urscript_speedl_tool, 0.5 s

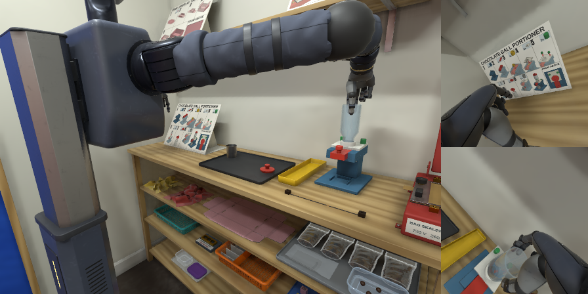R 442 86 766, -1 100 -1, 50 1 86, 54, tips 15 11 125, 24 80 126, 6 80 126, -10 40 66, -21 39 60. L -303 100 1163, 0 100 1, -31 1 -95, 72, tips 15 12 123, 15 -105 123, 6 -44 74, -10 -40 66, -21 -39 60. Base. Camera 348, -1 25 97, 100 4 0

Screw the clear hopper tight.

speedl(in_tool([0.001, 0.001, -0.001, -0.02, 0.00, 0.28]), a=5) # right
rq_move(163) # right
set_thumb([0.004, 0.068, -0.014]) # right
set_index([-0.001, -0.026, -0.006]) # right
set_middle([0.000, -0.037, -0.010]) # right
set_ring([0.000, 0.001, -0.009]) # right
set_little([0.001, 0.000, -0.005]) # right
speedl(in_tool([0.000, 0.000, 0.000, 0.00, 0.00, 0.00]), a=5) # left
rq_move(63) # left
set_thumb([0.000, 0.000, 0.000]) # left
set_index([0.000, 0.000, 0.000]) # left
set_middle([0.000, 0.000, 0.000]) # left
set_ring([0.000, 0.000, 0.000]) # left
set_little([0.000, 0.000, 0.000]) # left
set_base([0.000, 0.000, 0.000])
